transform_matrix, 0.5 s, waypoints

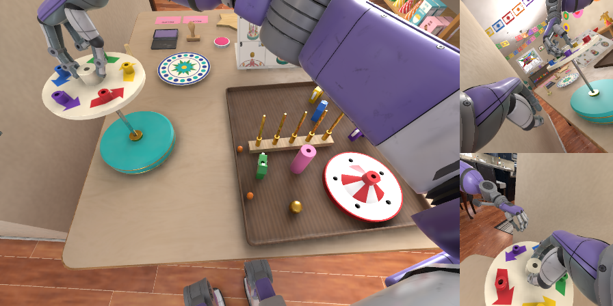R 559 136 984, -31 13 -94, 39 92 0, 28, tips 15 25 124, 24 68 125, 6 68 125, -10 43 56. L 519 362 909, 43 -24 -87, -76 42 -50, 10, tips 15 -34 125, 21 -60 126, 4 -59 125, -12 -60 122. Base. Head -18 59. Camera 174 -21 1206, 48 -16 -86, -31 -95 0
right matrix: -0.868 0.389 -0.308 0.559 0.366 0.921 0.132 0.136 0.335 0.002 -0.942 0.984; gripper: 0.028; thumb: 0.015 0.025 0.124; index: 0.024 0.068 0.125; middle: 0.006 0.068 0.125; ring: -0.010 0.043 0.056
left matrix: -0.490 -0.756 0.434 0.519 -0.872 0.425 -0.244 0.362 0.000 -0.498 -0.867 0.909; gripper: 0.010; thumb: 0.015 -0.034 0.125; index: 0.021 -0.060 0.126; middle: 0.004 -0.059 0.125; ring: -0.012 -0.060 0.122
base: 0.000 0.000 0.000
head: -0.318 1.036

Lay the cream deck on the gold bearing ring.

right matrix: -0.868 0.389 -0.309 0.559 0.366 0.921 0.133 0.135 0.336 0.003 -0.942 0.861; gripper: 0.013; thumb: 0.018 0.049 0.117; index: 0.022 0.054 0.121; middle: 0.006 0.057 0.121
left thumb: 0.015 -0.034 0.124; middle: 0.004 -0.060 0.125; ring: -0.012 -0.061 0.122
